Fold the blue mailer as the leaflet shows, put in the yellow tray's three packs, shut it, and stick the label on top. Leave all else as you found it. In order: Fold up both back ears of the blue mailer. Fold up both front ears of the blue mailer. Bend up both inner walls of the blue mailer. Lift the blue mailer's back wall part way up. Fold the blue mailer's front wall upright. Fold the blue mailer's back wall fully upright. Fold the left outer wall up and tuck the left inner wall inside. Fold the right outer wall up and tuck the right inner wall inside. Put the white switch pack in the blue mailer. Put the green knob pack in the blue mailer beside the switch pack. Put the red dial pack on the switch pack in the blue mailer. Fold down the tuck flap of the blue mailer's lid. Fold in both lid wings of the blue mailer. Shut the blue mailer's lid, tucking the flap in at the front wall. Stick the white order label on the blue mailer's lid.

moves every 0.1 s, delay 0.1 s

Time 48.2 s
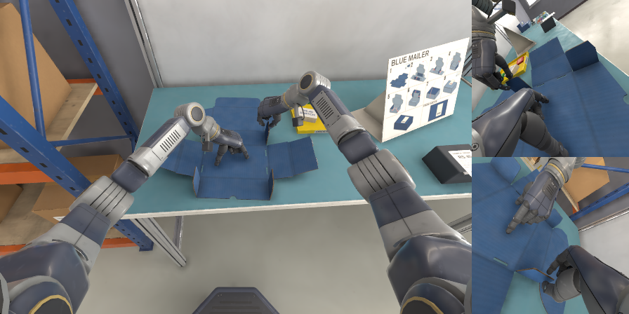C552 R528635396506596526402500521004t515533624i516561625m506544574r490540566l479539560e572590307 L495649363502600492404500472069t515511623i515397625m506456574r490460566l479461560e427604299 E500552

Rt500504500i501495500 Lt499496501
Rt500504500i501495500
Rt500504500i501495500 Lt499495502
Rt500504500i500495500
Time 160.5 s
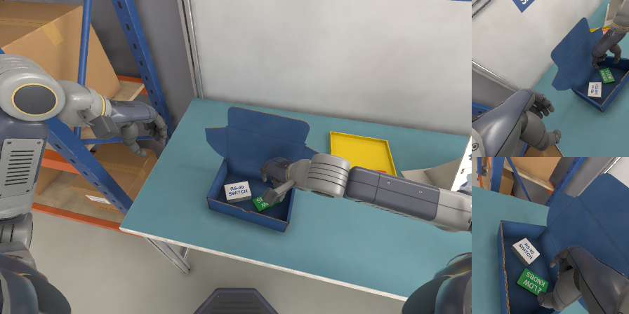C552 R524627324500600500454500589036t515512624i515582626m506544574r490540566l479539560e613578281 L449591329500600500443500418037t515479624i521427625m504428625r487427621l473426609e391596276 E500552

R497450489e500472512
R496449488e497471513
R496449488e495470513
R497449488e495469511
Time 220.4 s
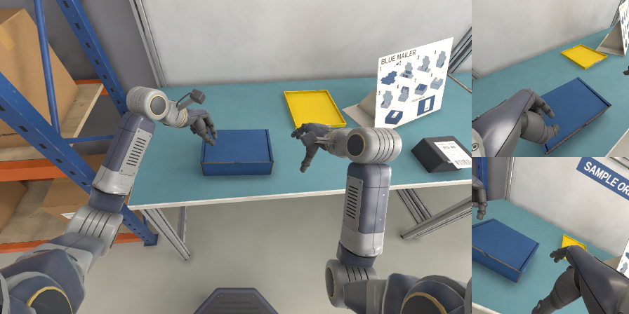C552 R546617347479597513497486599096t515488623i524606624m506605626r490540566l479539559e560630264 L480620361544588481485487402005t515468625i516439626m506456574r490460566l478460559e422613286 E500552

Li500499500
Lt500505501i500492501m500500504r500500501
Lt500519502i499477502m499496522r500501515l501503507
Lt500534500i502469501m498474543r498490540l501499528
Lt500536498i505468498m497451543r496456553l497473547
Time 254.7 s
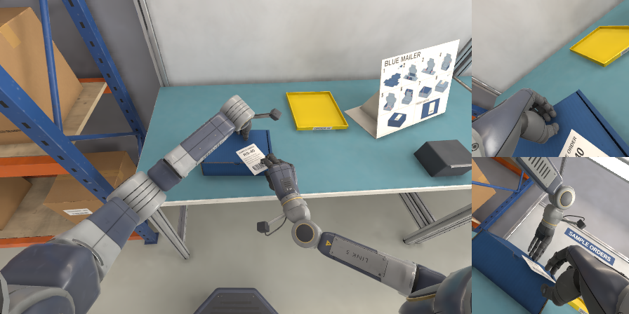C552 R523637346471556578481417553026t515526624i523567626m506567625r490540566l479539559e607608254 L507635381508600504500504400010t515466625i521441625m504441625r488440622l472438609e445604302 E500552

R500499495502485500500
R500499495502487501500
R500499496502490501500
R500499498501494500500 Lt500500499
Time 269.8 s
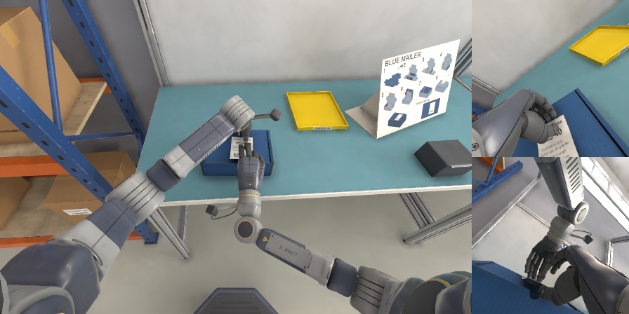C552 R504630352496538593509408538031t517522625i524569625m506568625r490540566l479539560e573629258 L507635379509600503500503400010t515466624i521441625m504440626r488440622l472438609e444604302 E500552

R501498485
R501498490t499501500
R500498494
R500499496t499502500
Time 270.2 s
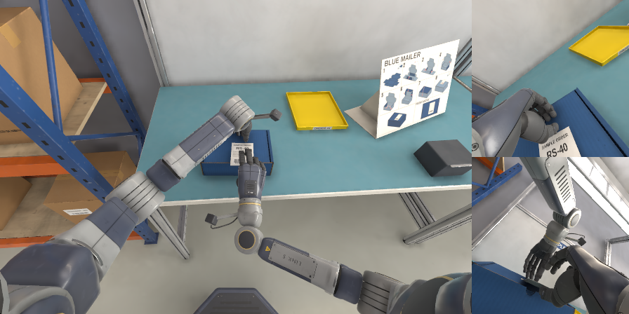C552 R504630347496538593509408538031t516522625i524569625m506568625r490540566l479539560e575628257 L507635379509600503500503400010t515466624i521441625m504440625r488440622l472438609e444604302 E500552

hold
hold
R499500500t499501500
hold
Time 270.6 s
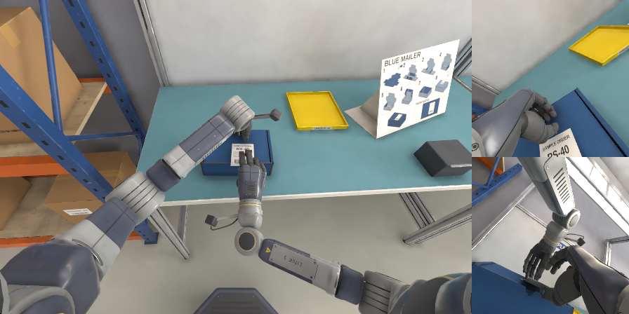C552 R504630347496538593509408538030t515523625i524569625m506568625r490540566l479539560e575628257 L507635379509600503500503400010t515466624i521441625m504440625r488440622l472438609e444604302 E500552

Lm500491504
Rt500501500 L498503499
L498500499
R500500500 L499496500499500500500m500492504
R500500502 L499489500497500500500
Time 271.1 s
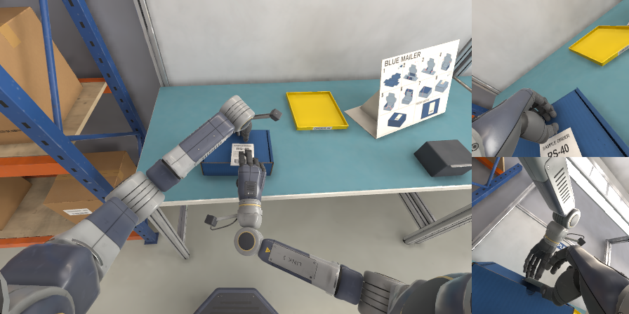C552 R504630347496538592509408538029t514524625i524569625m506568625r490540566l479539560e575628257 L507634379509600502501502400011t515466624i521441625m504438627r488440622l472438609e444604302 E500552

R501499504t501500500 L500484498495501500500m500497501
R501499506 L501482497492501500500m500505497
R501500508t501499500 L501483496491501500500m500507496
R501500510e494501499 L501488497492501500500m500506497
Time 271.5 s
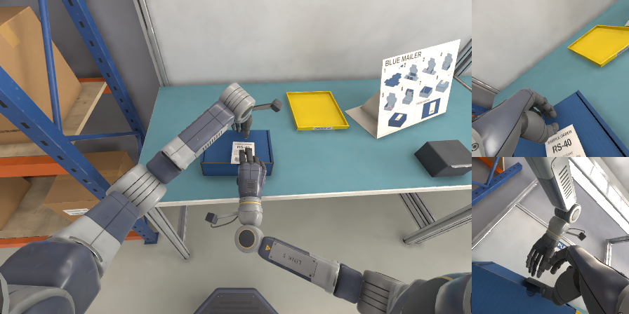C552 R505630349496538592509408538029t515525625i524569625m506568625r490540566l479539560e574628257 L507628378509599493500493400012t515466624i521441625m504436627r488440622l472438609e446598305 E500552

R501500511e493501500 L501494498495501500500m500503499
R501500511e495501503 L500497498498500499500
R501499511
R501499510t500500499 L499499499500500500500
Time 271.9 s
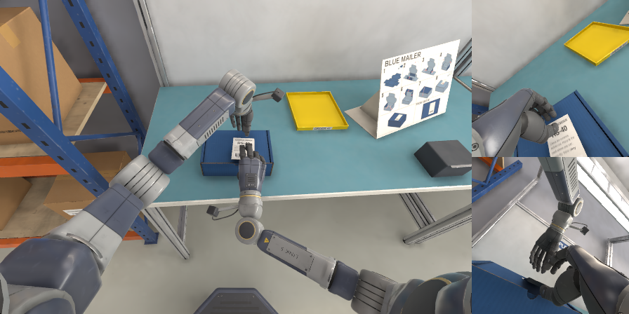C552 R505630355496538592509408538030t515524625i524569625m506568625r490540566l479539560e572629257 L508626377509599486499486401010t515466624i521441625m504440625r488440622l472438609e447596306 E500552

R501500509
R501500506
R501499503
R500499501t499500500
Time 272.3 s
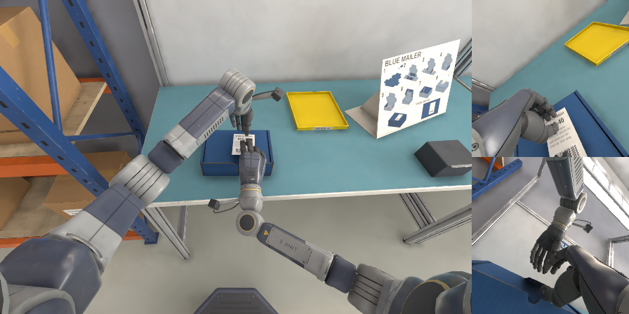C552 R506630359496538592509408538030t515524624i524569625m506568625r490540566l479539560e572628259 L508626377509599486499486401010t515466624i521441625m504440625r488440622l472438609e448596306 E500552

Rt499500501
hold
hold
hold
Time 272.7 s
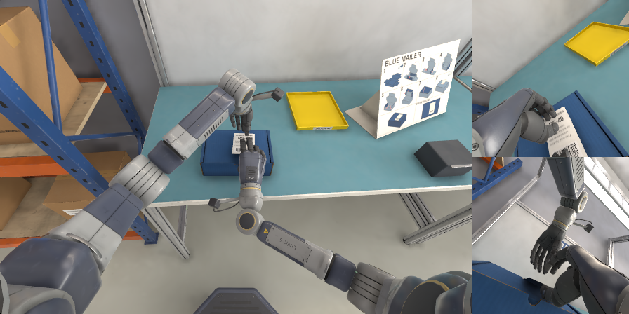C552 R505630359496538592509408538030t515523624i524569625m506568625r490540566l479539560e572628260 L508626377509599486499486401010t515466624i521441625m504440625r488440622l472438609e448596306 E500552

hold
L500503498
L501507498
L501513498
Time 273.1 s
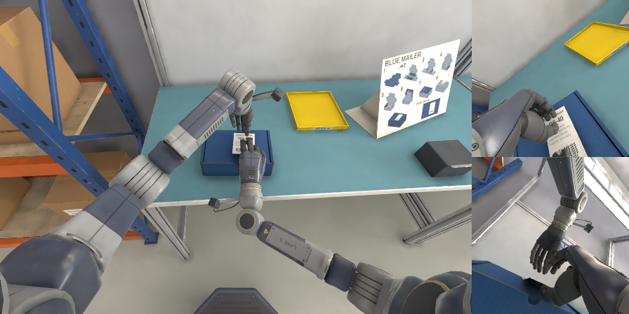C552 R506630359496538592509408538030t515524625i524569625m506568625r490540566l479539560e572628260 L508627377509599486499486401010t515466624i521441625m504440625r488440622l472438609e448597306 E500552

L501517498
Rt501500500 L501516498
L501513499
L500510499
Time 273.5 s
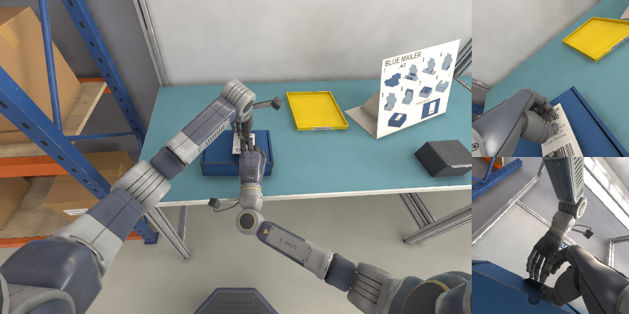C552 R506630359496538592509408538030t515524625i524569625m506568625r490540566l479539560e572628260 L508634377509599486499486401010t515466624i521441625m504440625r488440622l472438609e448600304 E500552

L500508500
L500507502
R500500499t500501500 L500507503i500497501
Rt500502500 L499507504m500495503
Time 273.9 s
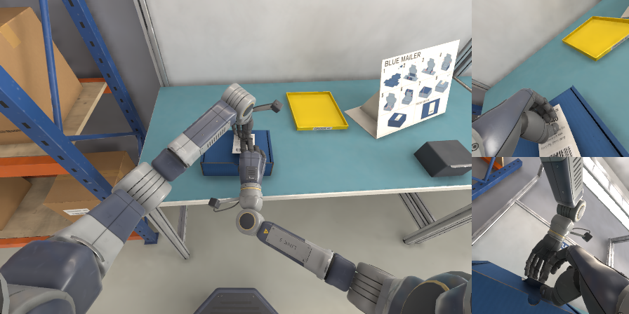C552 R506630359496538593509408538030t515524625i524569625m506568625r490540566l479539560e572628260 L509635378509599487499487401006t515466624i521444624m504444623r488442621l472438609e449599305 E500552

L499506505i500494502r499497501
L499506505i500492503m500492504
L499505503499499500500i500491503m499491504r499495502
Li500489504m499490505
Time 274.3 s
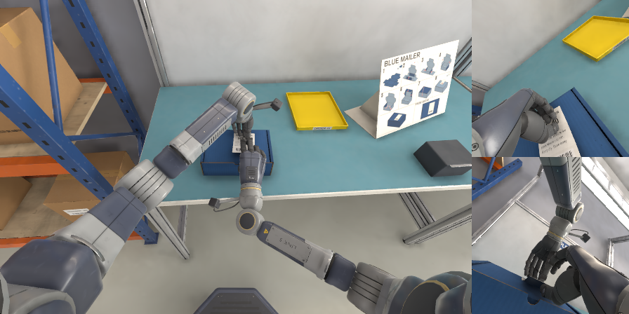C552 R506630360496538593509408538028t516525625i524569625m506568625r490540566l479539560e572628261 L509635380509599487499487401005t515465624i521446624m504446623r487442621l472438609e450598306 E500552

L498506501i500489503m499489505r500495502
Li501488503m500489505
L498507500i501488503m500488505
R500500500 Li501488503
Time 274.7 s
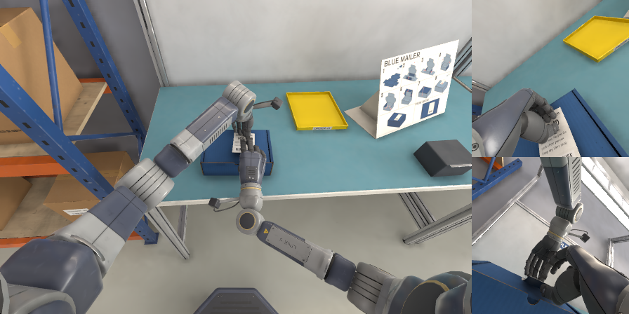C552 R506630360496538593509408538028t516525625i524569625m506568625r490540566l479539560e572628261 L509635381509599487499487401007t515465624i520443625m504444624r488440622l472438609e450598306 E500552

R500500497 Lm500488505
R500500493 Li501488503m499487505
R499500491
R500500492 Lm499486505
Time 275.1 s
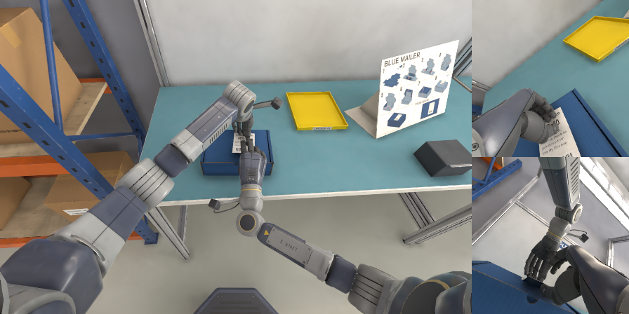C552 R506630358496538593509408538028t516525625i524569625m506568625r490540566l479539560e572629259 L509635381509599487499487401008t515465624i521442625m504443625r488439622l472438609e450598307 E500552

R500500495 Li501488502
hold
Lm500486504
Lr500499500
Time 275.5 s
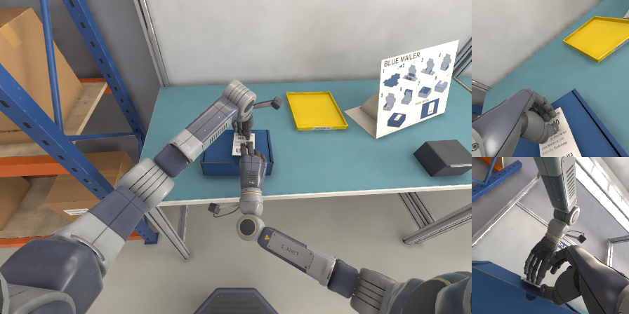C552 R506630356496538593509408538028t516525625i524569625m506568625r490540566l479539560e572629258 L509635381509599487499487401010t515465624i521440625m504442625r487439622l472438609e450598307 E500552

Li501490503m500486505
Lr499500500
R500501502 Lr500501500
hold
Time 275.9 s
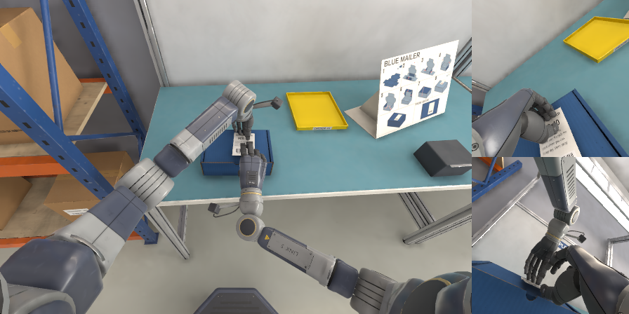C552 R506630356496538593509408538028t516525625i524569625m506568625r490540566l479539560e572629259 L509634381509599487499487401011t515465624i521440626m504440625r487438622l472438609e450598307 E500552

Lr501502499
Lm499488505
Li501490502
hold
R500500499t499501500i500499500
R499500496
R499500490 Li501491501
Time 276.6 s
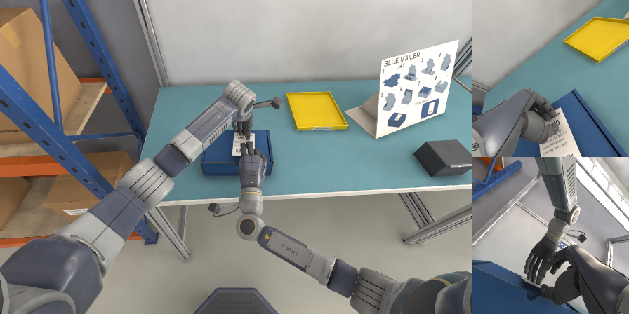C552 R506630356496538593509408538027t515526625i524568625m506568625r490540566l479539560e573629258 L509634381509599487499487401010t515466624i521440626m504440625r488440621l472438609e450598307 E500552

R499500485
R504500484498500499500
R511502486495499498500
R519504491491499497500 Li501494502
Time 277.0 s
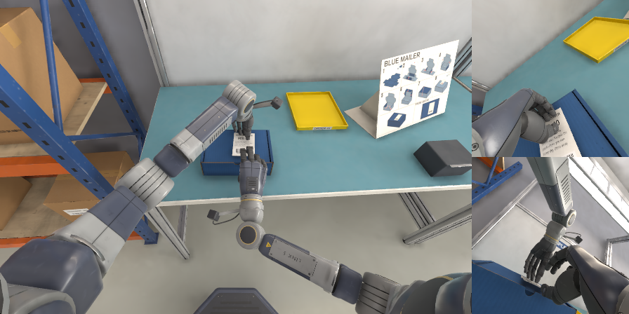C552 R507630349496540592508409540027t515526625i524568625m506568625r490540566l479539560e578627256 L509634381509599487499487401011t515466624i521438625m504441625r488440621l472438609e450598307 E500552

R527506495488500496500
R529508498487500495500e530485495 Li501495502
R527509501488499496500e526486494
R520510503491499497500 Li500495501
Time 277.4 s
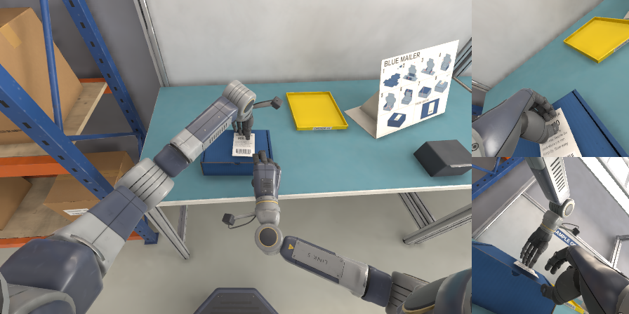C552 R518634347498555583502417555026t515526625i524568625m506568625r490540566l479539560e591621255 L509635381509599487499487401011t515466624i521439626m504441625r488440621l472438609e450598306 E500552

R512511505494500498500
R506512506497500499500 Li500495501
R502512507 Li500496501m500487505
R499510506
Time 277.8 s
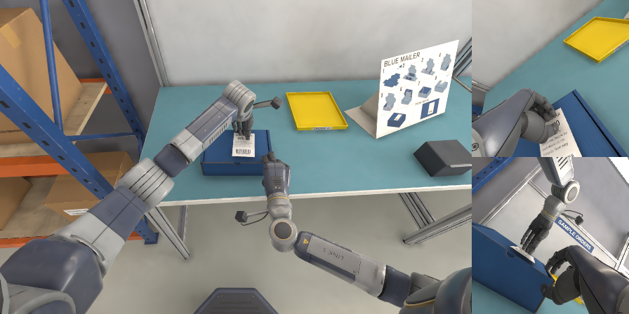C552 R524639349499562579500421562026t515526625i524568625m506568625r490540566l479539560e593620255 L509635381509599487499487401011t515466624i521439626m504441625r488440621l472438609e450598306 E500552

R499507504
R499504503 Li500497501
Rm500499501
Ri500499500m500498501 Li500498501
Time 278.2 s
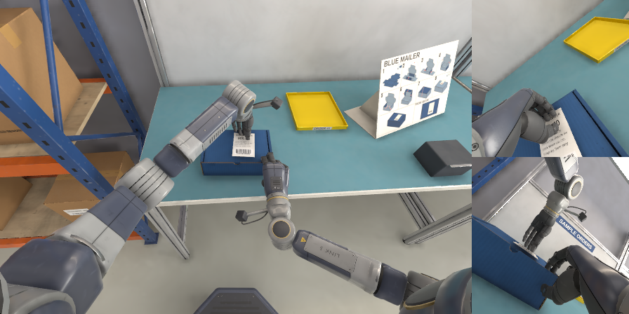C552 R523641351499561579500421561027t515526625i524568625m506569625r490540566l479539560e592620256 L509635381509599488499488401011t515466624i521438626m504440625r488440621l472438609e450598307 E500552

Li500499501
R500503501m500497500
L496509499i500499500
Rm500496500 L493509500i500499500
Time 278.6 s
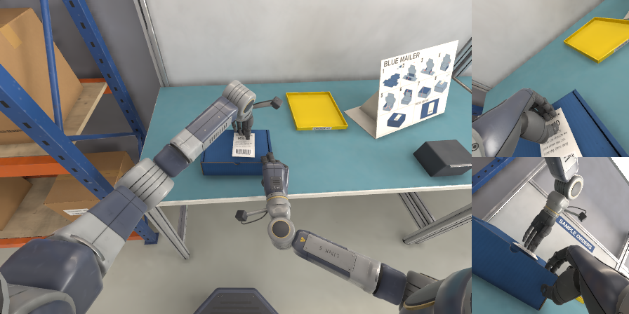C552 R523641351499561579500421561027t515526625i524568626m506569626r490540566l479539560e592620256 L509634381509599488499488401011t515466624i521439626m504440626r488440621l472438609e450598307 E500552

R500504501 L490508499i500500499
Ri500498500m500496499 L488508494497499501500e490504498
R500505502m499495499 L489508488i500501500
L491509483496500500500i500502500m499490504
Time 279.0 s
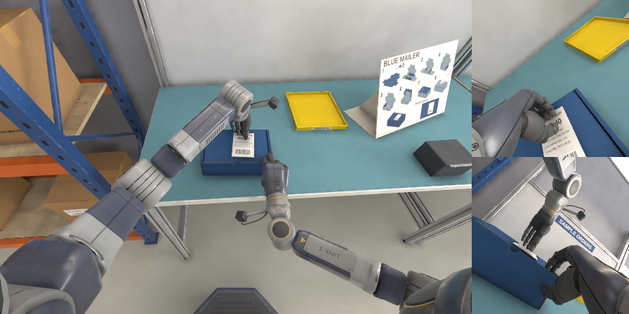C552 R523641350499561580500420561028t515526625i524568626m507570626r490540566l479539560e592620256 L506634380509599487499487401013t515466624i521439625m505437626r488440621l472438609e446599306 E500552

Rm499494499 L493510479m499494503
L496511478495500501500m499497503
Ri500498499 L497511477494499501500m499500502
Rm500494499 L497511477494499500500m499501502
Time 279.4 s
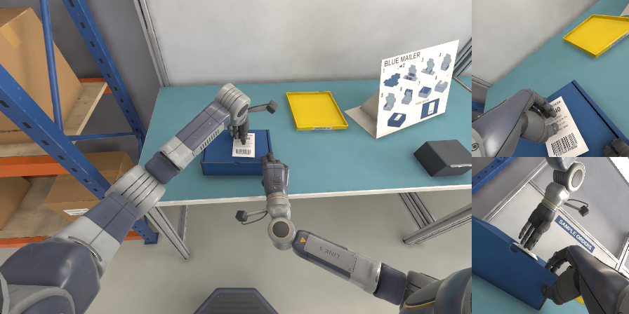C552 R523641351499560580500420560027t515526625i524567626m506569626r490540566l479539560e592620256 L505634373508598485499485401014t515466624i521441626m504433627r488440621l472438609e444602304 E500552

R500505501m500494499 L497512476494500500500m499504501
L498513475494500500500m499505501
Ri499499500 L498512475494500500500m500504501
Rm500493499 L498509477495500500500
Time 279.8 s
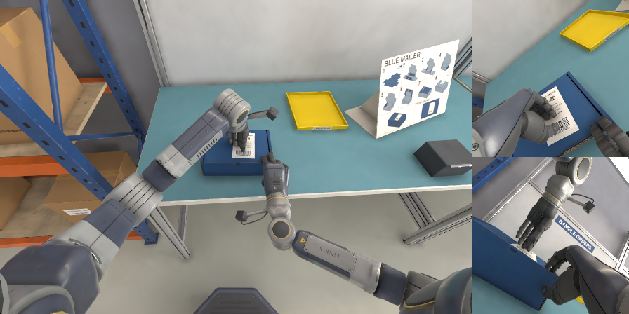C552 R523641350499560580500420560027t515526625i524567625m506569626r490540566l479539560e592620255 L504635364508598481499481402010t515466624i521441626m503441626r488440621l472438609e442606300 E500552

Rm500493498 L500508480495500500500
L505507483m500496502
Rm500492498 L510507488i500499500
Ri500499500 L516506493m500495502
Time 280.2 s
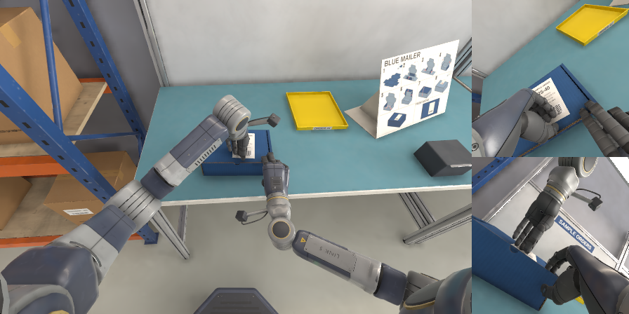C552 R524641350499560580500420560027t515526625i523567625m506569625r490540566l479539560e592620255 L506635357508597478499478403008t515466624i521442625m504443625r488440621l472438609e443608299 E500552

L517506500i500497501m500494503e509494505
L513505507m500492503
L507504513501500499500i500495502
Rm500491498 L503504517i500494502m500490504
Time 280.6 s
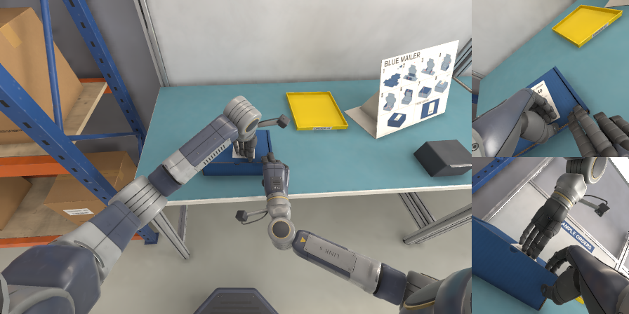C552 R524641351499560580500420560027t515526625i523567625m506569626r490540566l479539560e592620256 L511636359508597477499477403006t515466624i521444624m504445624r488441621l472438609e446605302 E500552

L501504519502500500500i500493502m500489504
L501504519i501492502m500488504r499499501
Ri500498500m499490497 L500504519502499500500i501491502m500487504
L500504519502499500500i501491502
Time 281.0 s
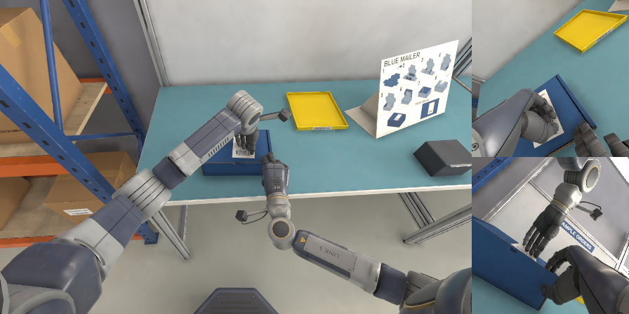C552 R524641351499560580500420560027t515526625i524568625m507569626r490540566l479539560e592620256 L512635367508598480499480402007t515465624i521444624m504443624r487441621l472438609e449602304 E500552

L500505519502500500500i501491502m500488504r500499500
Ri500498500m500489496 L500505520502500500500
L500505520502500500500m499488505
L499505519502500500500i500492503
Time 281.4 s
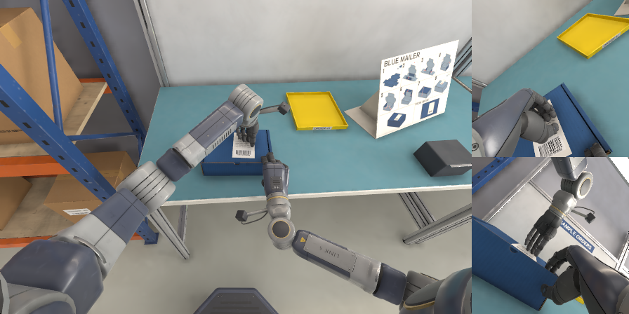C552 R524641351499560580500420560027t515526625i524567626m507569626r490540566l479539560e592620256 L513635375508598483499483401009t515465624i521441625m504441624r487440622l472438609e452598307 E500552

Rm499489496 L499505517502499500500m499488505
Ri500498499 L499506513
Rm499488496 L499506509
Rm499488495 L498507504500500500500
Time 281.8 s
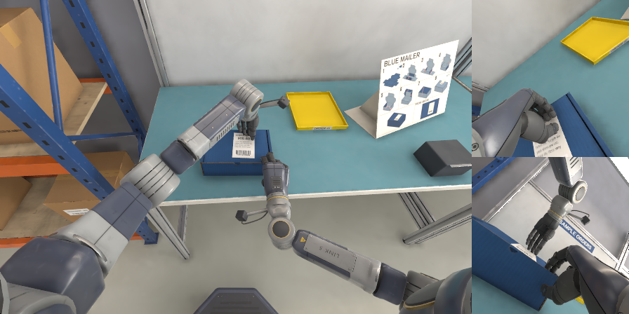C552 R524641351499560580500420560027t515526625i524567625m506569626r490540566l479539560e592620256 L513634382509599486500486401010t515465624i521441626m504441625r487440622l472438609e454595308 E500552

hold
hold
R500503500i500499500 L498502501
R500501499m500488496 L497495500t500504500i501488501m500484504r500497500l500496500
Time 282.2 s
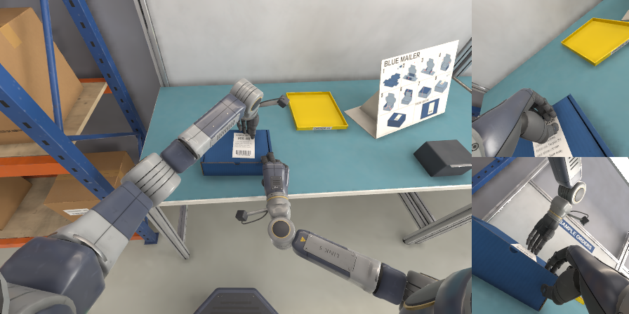C552 R523641351499560580500420560026t515526625i524567625m506568625r490540566l479539560e592620256 L513634382509599486500486401010t515465624i521441626m504440625r487440622l472438609e454595308 E500552

R501497498m500488496 L494484499t500512500i501479499m500476502r500490500l500488500
R501492496 L489472497t500520500i500483498m500471499r500485500l500485501e489492505
R503486494 L479466494t500525500i500483499m500483497r500479500l499476499
R505480494t500497500i500504500m500500499 L468468490t500527500i499482499m500486497r500475500l499478497
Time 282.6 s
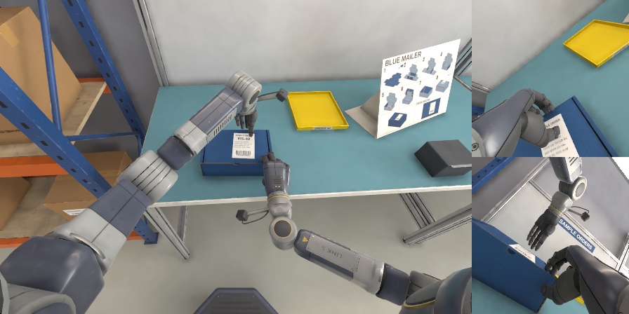C552 R524638349499562579500421562021t515526625i524566625m506558622r490540566l479539560e594619253 L509626381508599486500486401050t515480625i521419626m504412627r487427622l472424610e449593308 E500552

R507478495t500488500i500513500m500517503 L459474489t500525499i500478499m500485499r501475501l501481495
R509477498t500480500i500520500m500529504 L454482490t500519498m500486499r500480500l501487495
R513476501t500475500i500525500m500533503 L451488491i500492499m500492500l500490495
R515476502t501474499i500526500m500530501 L449491492r500493499e467507490
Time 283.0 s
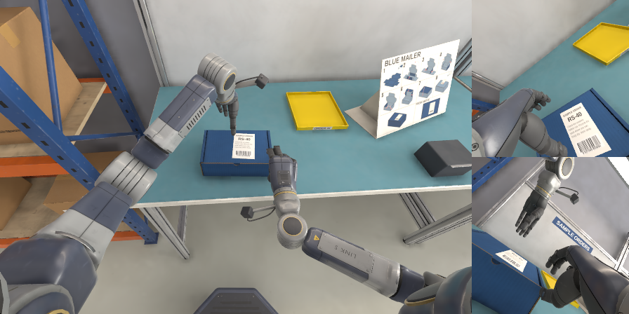C552 R528629348499562579500421562054t515512625i524582625m506579625r490540566l479539560e599615253 L491616377509599486500486401096t515509624i521395624m504395625r488398622l472400605e436596306 E500552

R517476502t501481499i500519499m500522500 L448492491e467506489
R516477501t500489498 L449492490e471506488
R514480501 L451492491l500498499e475505487
R511484501 L455493492e478503488
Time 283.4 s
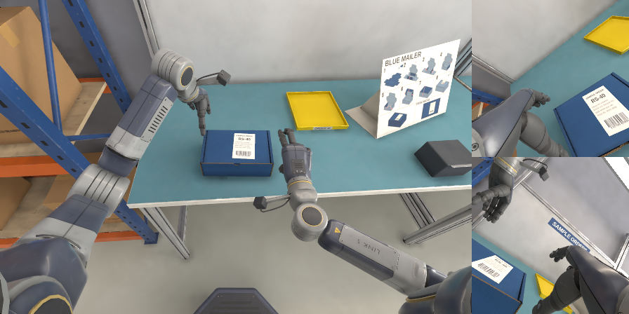C552 R535618349499562579499421562096t515489623i524606624m506606626r490540566l479539560e604610252 L468612373509599486500486401096t515512623i521395625m504394625r488393622l472397603e422599300 E500552

R507489501 L467494494
R505494500 L479497495
R503497500 L490498497
hold
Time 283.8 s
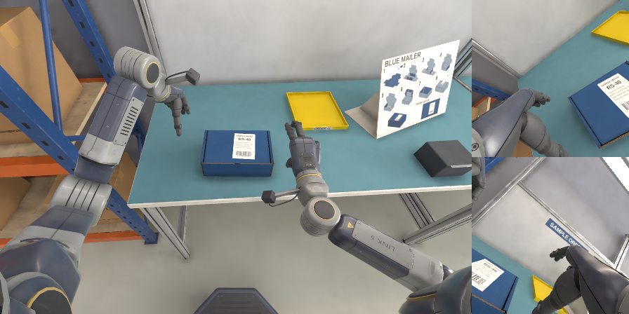C552 R538615350499562579500421562096t515488623i524606624m506606626r490540566l479539560e606609252 L456610371509599486500486401096t515512623i521396625m504394625r488393622l472396602e418600297 E500552

hold
hold
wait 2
R500499498
R500499497
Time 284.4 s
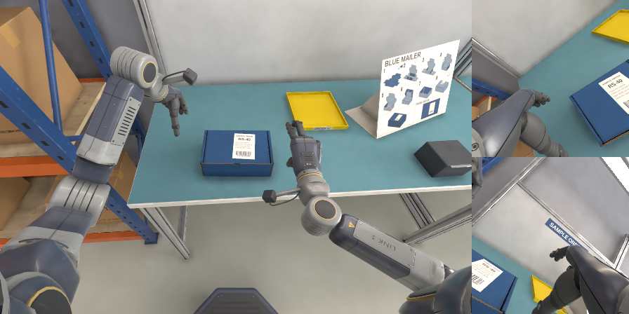C552 R538614350499562579500421562096t515488623i524606624m506606626r490540566l479539560e606609252 L455610371509599486500486401096t515512623i521396625m504394625r488393622l472396602e417600297 E500552

hold
hold
hold
hold
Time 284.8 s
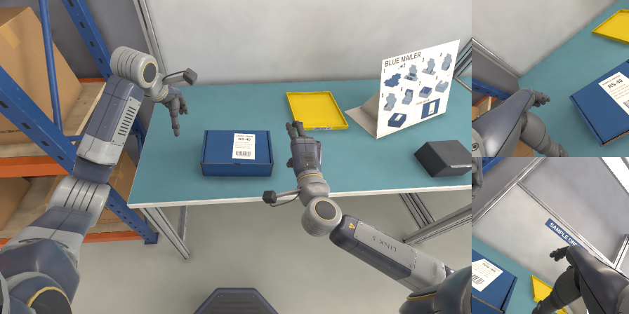C552 R538614350499562579500421562096t515488623i524606624m506606626r490540566l479539560e606609251 L455610371509599486500486401096t515512623i521396625m504394625r488393622l472396602e417600297 E500552

hold
hold
hold
hold
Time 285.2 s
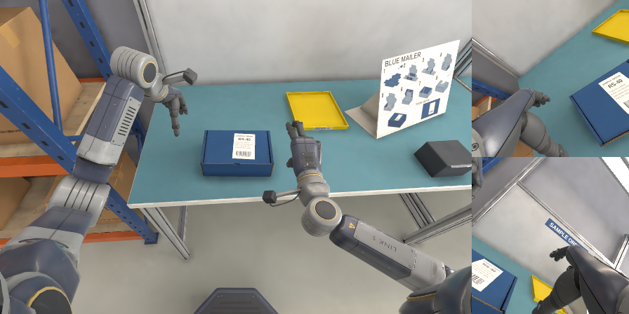C552 R538614350499562579500421562096t515488623i524606624m506606626r490540566l479539560e606609251 L455610371509599486500486401096t515512623i521396625m504394625r488393622l472396602e417600297 E500552

hold
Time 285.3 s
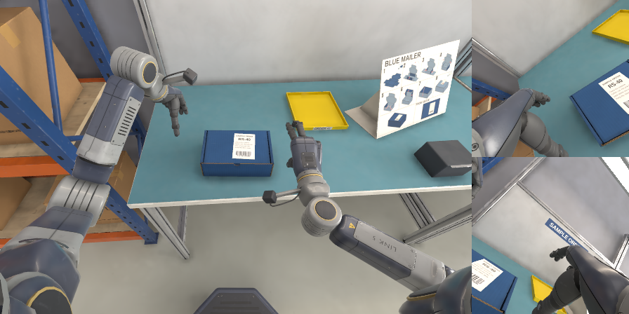C552 R538614350499562579500421562096t515488623i524606624m506606626r490540566l479539560e606609251 L455610371509599486500486401096t515512623i521396625m504394625r488393622l472396602e417600297 E500552

hold
hold
hold
hold
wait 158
done
